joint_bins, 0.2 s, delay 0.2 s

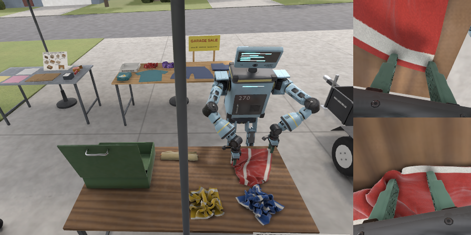R joints 92 24 -118 73 -88 57 -40, 515 -180 14, 0 1 -100, -100 -1 0, 43. L joints 95 29 -124 106 -108 57 -7, 375 146 14, 1 1 -100, -100 2 -1, 43. Torso joints 503. Base. Camera 1730 -520 1265, -83 -6 -56, -4 100 -5

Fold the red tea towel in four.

124 120 133 104 134 132 112 100 128 128 128 128 128 128 128 99 128 128 128 128
